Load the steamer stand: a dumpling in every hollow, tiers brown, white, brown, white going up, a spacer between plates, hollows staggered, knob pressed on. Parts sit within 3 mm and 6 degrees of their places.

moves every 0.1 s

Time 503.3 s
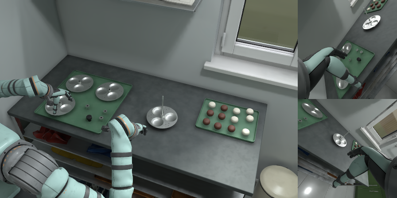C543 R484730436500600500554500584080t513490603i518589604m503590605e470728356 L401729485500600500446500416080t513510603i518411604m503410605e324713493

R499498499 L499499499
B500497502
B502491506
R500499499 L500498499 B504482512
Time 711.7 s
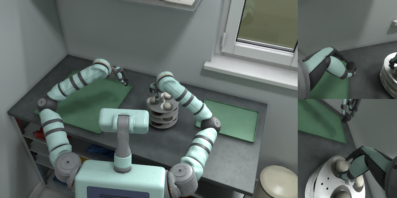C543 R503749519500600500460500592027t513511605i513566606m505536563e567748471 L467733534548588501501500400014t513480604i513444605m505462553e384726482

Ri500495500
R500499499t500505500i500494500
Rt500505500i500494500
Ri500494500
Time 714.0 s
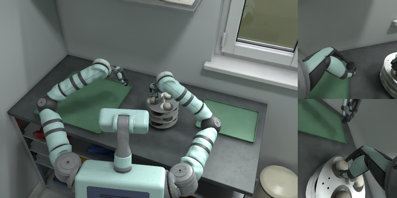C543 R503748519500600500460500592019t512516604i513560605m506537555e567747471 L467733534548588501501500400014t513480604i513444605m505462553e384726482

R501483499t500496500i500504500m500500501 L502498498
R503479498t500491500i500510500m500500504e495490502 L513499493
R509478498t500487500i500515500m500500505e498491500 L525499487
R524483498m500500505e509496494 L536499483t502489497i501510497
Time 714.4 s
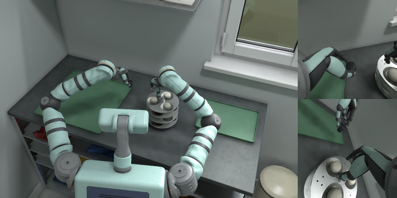C543 R506740519500600500460500592036t512506604i513572605m505536560e566742471 L474733531548588501501500400014t513480604i513444605m505462553e387725483

R538489497e519502489 L543500480
R547495497e523507486 L546500478
R549498498m500500501e524510484 L545500479
R548498497e522509483 L541499480
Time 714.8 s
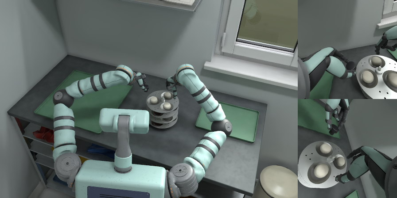C543 R527739518499600500460500592042t512502604i513576605m505536562e577744464 L494734523548588501501500400014t514480604i513444605m505462553e402721486

R548499497e520509484 L536500482
R548499497e518508484 L527499485
R548500498e515508486 L518499490
R548498498e513506486 L509498495
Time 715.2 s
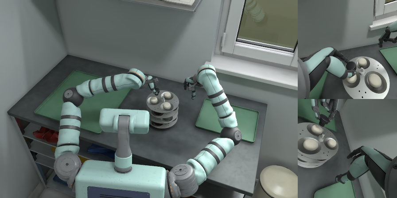C543 R549739518499600500460500592042t512502604i513576605m505536562e586747456 L506735518548588501501500400014t514480604i513444605m505462553e413718486

R547499497e511505487
R544498497e509503489
R539498497e506502493
R530499498
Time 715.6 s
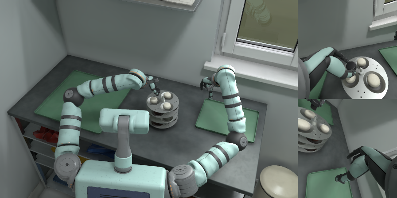C543 R568739517499600500460500592042t512502604i513576605m505536562e591749450 L506735518548588501501500400014t514480604i513444605m505462553e414718486

R521499499 L499498499
R510498499 Lt500490498
hold
hold
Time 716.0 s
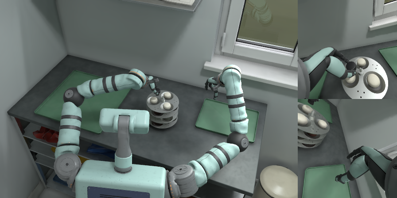C543 R572739518499600500460500592042t512502604i513576605m505536562e592748449 L506735518548588501501500400014t514480604i513444605m505462553e414718486

hold
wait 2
R498498499 L498498499
R497498499 L497498499
hold
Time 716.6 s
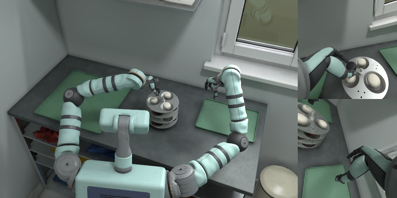C543 R572739518500600500460500592042t512502604i513576605m505536562e592748449 L506735518548588501501500400014t513480604i513444605m505462553e413718486

hold
hold
L510498498
L519499498
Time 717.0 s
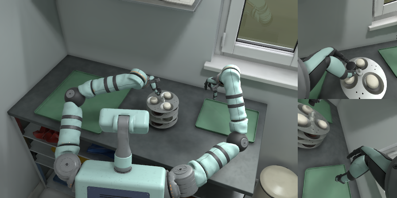C543 R572739518500600500460500592042t512502604i513576605m505536562e592748449 L509734518548588501501500400014t513480604i513444605m505462553e415718486

R499498498 L517502498
L509506499
L502508499
L499508499
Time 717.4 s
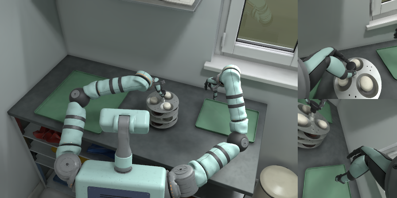C543 R572739518500600500460500592042t512502604i513576605m505536562e592748449 L513738518548588501501500400014t513480604i513444605m505462553e420719486

L499508499
L499507498t499489498
L499504498
R499498499
hold
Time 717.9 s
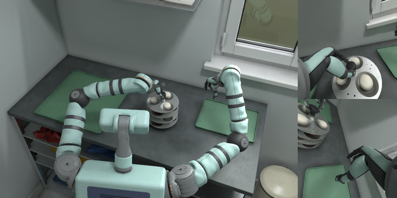C543 R572739517500600500460500592042t512502604i513576605m505536562e592748449 L513740518548588501501500400014t513480604i513444605m505462553e419720487

hold
Lt500495499i501506499
L499498500t500499500i500500501
L499497500t500501500i500499500
L499496499t500501500i500498500
L499491499t500502500i500498499
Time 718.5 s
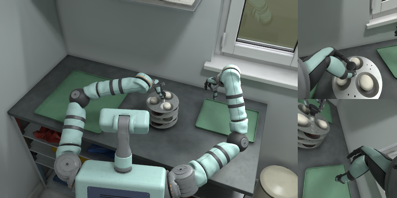C543 R572739518500600500460500592042t512502604i513576605m505536562e592748449 L513740518548588501501500400017t513482604i513442606m505462553e420720487

L499487498t500502500i500497500
L499489497t500503500
L500492497t500501500i500497500m500501503
L500495498m500501506
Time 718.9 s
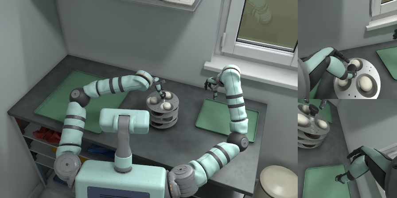C543 R572739518500600500460500592042t512502604i513576605m505536562e592748449 L513736517548588501501500400020t513484604i513439606m505463554e420718486

Lm500501506
Lm500500505
Lt499500500m500500504
Lt499497500i500503500
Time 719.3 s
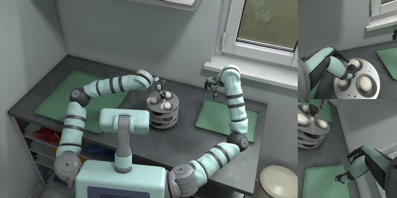C543 R572739518500600500460500592042t512502604i513576605m505536562e592748449 L513736517548588501501500400021t513484604i513438605m505464561e421718486

Lt500495500i500505500
L499500499t500495500i500505500
Lt500496500i500505500
Lt500496500i500505500
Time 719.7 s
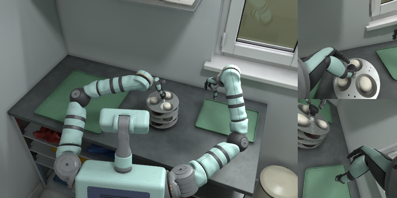C543 R572739518500600500460500592042t512502604i513576605m505536562e592748449 L514736517548588501501500400013t513479604i513443605m505464562e421718486

Lt500496500i500505500
Lt500496500i500506500
Lt500496500i501506500
Lt500496500i501506500
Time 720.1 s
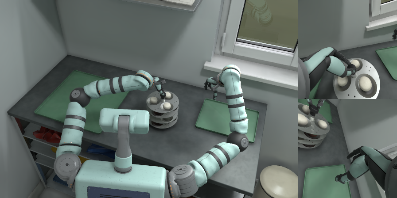C543 R572739518500600500460500592042t512502604i513576605m505536562e592748449 L514736517548588501501500400005t513474604i513450606m505464562e421718486

L498498499t500496500i501506500
Lt500495500i501506500
Lt500495500i501505499
L499500499t499495500
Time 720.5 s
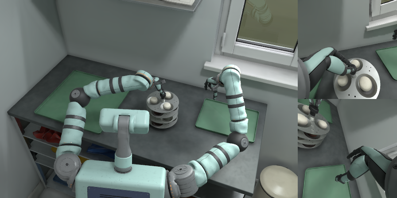C543 R572739518500600500460500592042t512502604i513576605m505536562e592748449 L513736517548588501501500400000t513469605i514456606m505464562e420718486

L499503499t500495500
L499505499
L499507499t500495498i500505498
L500509500t500489496i502512496m500500498
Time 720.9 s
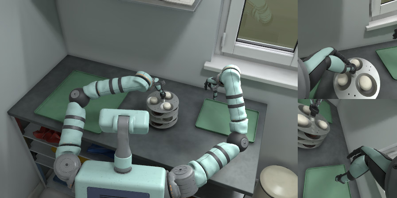C543 R571739517500600500460500592042t512502604i513576605m505536562e592748449 L513737517548587501501501400000t514466605i514456605m505464562e420719486

L500510501t501483492i503518492m500500497
L500510500t500482492i502518491
L501511501m500500497
hold
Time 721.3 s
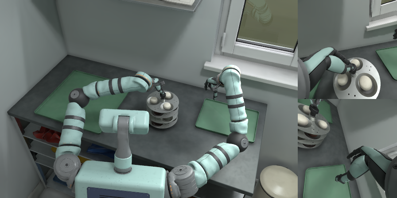C543 R572739517500600500460500592042t512502604i513576605m505536562e592749449 L513737517549587502501501400000t515465604i516458605m505464558e420719486

L501512500m500500497
Li502518492
Lm500500497
hold
Lt499484494i502516493m500500498
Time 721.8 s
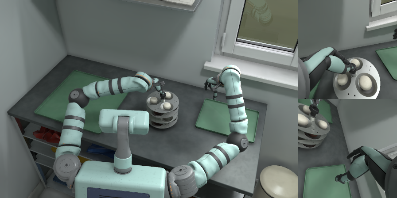C543 R571739517500600500460500592042t512502604i513576605m505536562e592749449 L513737517549587502501501400000t515465604i515459605m505464554e420720487

Lt499485495i502515494m500499499
L501511501t499486495i502514494
L501507501t498494497i500506497m500500502
L502502501t497508500i498491501m500500505
L501499500t497518500i498480500m500501507
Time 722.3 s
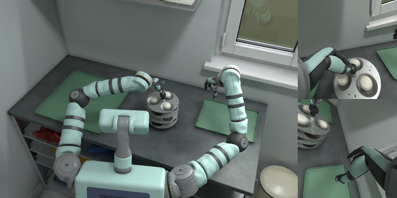C543 R572739518500600500460500592042t512502604i513576605m505536562e592749449 L513737517548588501501500400000t515467604i514458605m505463556e420719486

L500497498t498518500i499477500m500501506
L500496497t498517500i499478500m500500502
L499495497t499508500i499491500m500500502
Lt500502500i500499500
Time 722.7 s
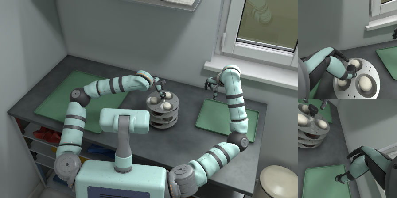C543 R572739518500600500460500592042t512502604i513576605m505536562e592748449 L514736517548588501501500400024t512486604i513434605m505464561e421718486

Lt500499500i500503500
hold
hold
L499501500t500499500
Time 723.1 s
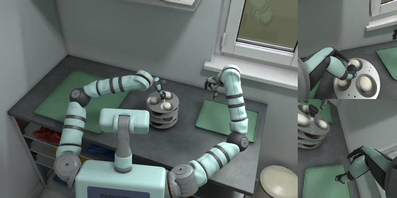C543 R572739518500600500460500592042t512502604i513576605m505536562e592748449 L513736517548588501501500400022t513485604i513437605m505464562e421718486

L499504500
L498507500
L498508500
L499507500
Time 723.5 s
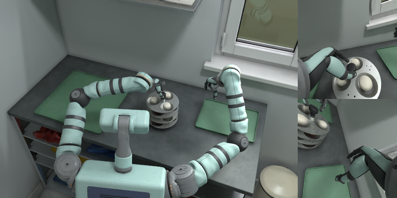C543 R572739518500600500460500592042t512502604i513576605m505536562e592748449 L513739518548588501501500400022t513485604i513437605m505464562e420720487

L499505500
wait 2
L499499499
hold
Lt500498500i500502500
L499500499t500495500i500504500
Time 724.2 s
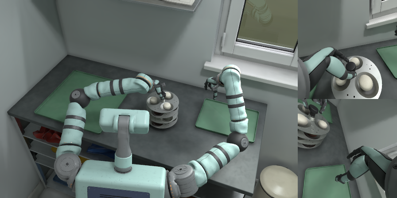C543 R572739518500600500460500592042t512502604i513576605m505536562e592748449 L513741518548588501501500400021t513484604i513437605m505464562e420721487

L499500499499499500500i500504500
Lt500501500i500504500
Lt500501500i500504500
Li500504500
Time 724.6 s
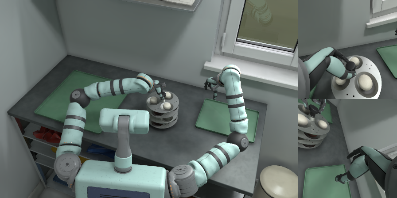C543 R572739518500600500460500592042t512502604i513576605m505536562e592748449 L514741518548588500502499400018t513483605i513442605m506464562e420721487

Li500504500
Lt500498500i500499500
Lt500494499i500503499m500500499
Lt501489498i501508498m500500498
Lt501488497i502511497m500500497
L499497499t501489498m500500497
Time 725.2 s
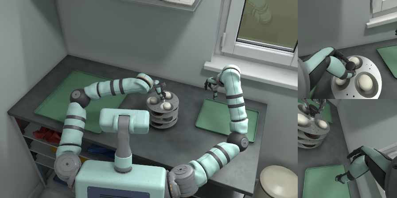C543 R572739518500600500460500592042t512502604i513576605m505536562e592748449 L514741518548588500502499400015t513481604i513444605m506464560e420721487

L499496499t501488498i501511497m500500497
L498496499m500500497
L498496499
Lm500500497
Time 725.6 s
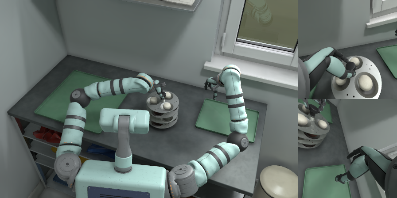C543 R572739518500600500460500592042t512502604i513576605m505536562e592748449 L514741518548588500502499400015t512481605i512445605m506464557e420720487

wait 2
Lt501494499i501505499
L498498499t500500499i500500501m500500501
L498497499t500501500i500499500
L498496499t500501500i500499500
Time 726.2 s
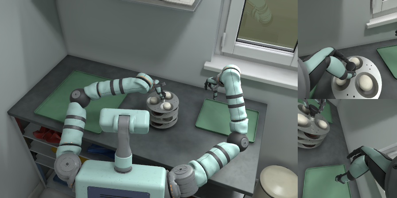C543 R572739518500600500460500592042t512502604i513576605m505536562e592748449 L513740518548588501502499400017t512483604i512443606m506464555e420720487

L497494499t500502500i500498499
L494493499t500503500i500497500
L488490499t501507500i500491500m500500503
L480488498t501512500i500486500m500500505
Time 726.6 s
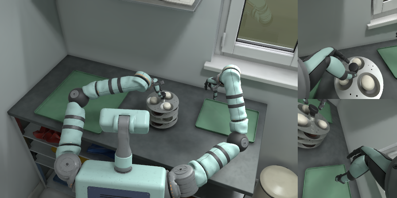C543 R572739518499600500460500592042t512502604i513576605m505536562e592748449 L511738518548588500502499400022t512486604i512439605m506464556e418719486

L470486497i500487500
L462485495t500506500m500500503
L457488491m500500502
L455492488
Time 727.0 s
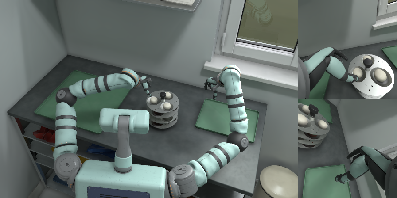C543 R572739518499600500460500592042t512502604i513576605m505536562e592748449 L496733516548588501502500400038t512496605i512426605m506464561e404717484

L458495488
L462496489
L470497491
L479497493499500501500
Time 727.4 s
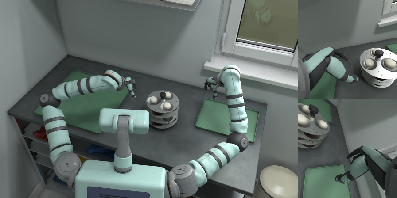C543 R572739518499600500460500592042t512502604i513576605m505536562e592748449 L480731511548588501502500400038t512496605i512426605m506464562e388717480

L489498496
hold
hold
hold
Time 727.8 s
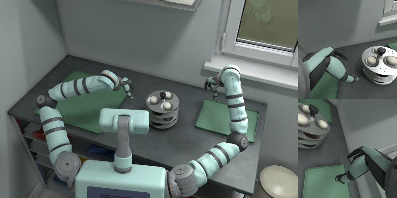C543 R572739518500600500460500592042t512502604i513576605m505536562e592748449 L477731510548588500502499400038t512496605i512426605m506464562e386717479

hold
L499498499
hold
hold
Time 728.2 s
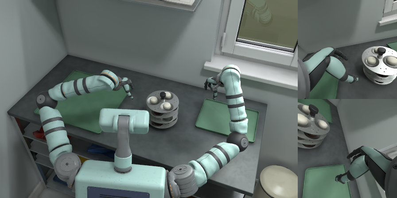C543 R572739518500600500460500592042t512502604i513576605m505536562e592748449 L477731510548588500502499400038t512496605i512426605m506464562e386717479

hold
hold
hold
hold
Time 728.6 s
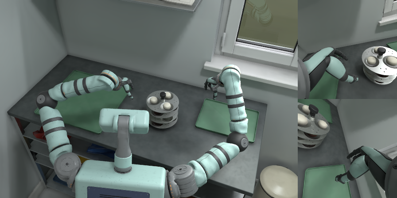C543 R572739518500600500460500592042t512502604i513576605m505536562e592748449 L477731510547588500502499400038t512496605i512426605m506464562e386717479

done
